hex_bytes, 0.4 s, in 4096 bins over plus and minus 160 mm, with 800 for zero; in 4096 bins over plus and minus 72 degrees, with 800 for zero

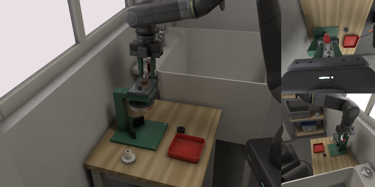R -12 527 987, -3 100 -8, 94 0 -33, 32. Camera 761, -4 53 85, 100 7 0

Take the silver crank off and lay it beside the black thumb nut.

8057FE7FF800800800FFF
